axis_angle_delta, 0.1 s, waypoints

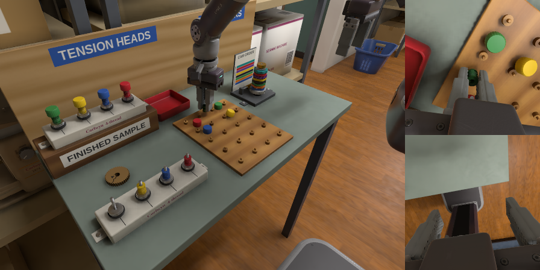R 332 -160 211, 0 0 -100, 0 -100 0, 94. L 575 176 42, -1 0 -100, -94 -33 1, 16. Base. Camera 87 637 454, 58 -53 -62, -67 -74 1

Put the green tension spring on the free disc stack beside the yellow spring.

right position: 0.0 0.0 0.0; rotation: 0.06 -1.00 -0.03 0.1
left position: -2.2 5.3 3.9; rotation: 0.00 -0.02 1.00 12.0; gripper: 1.0
base: 0.0 0.0 0.0
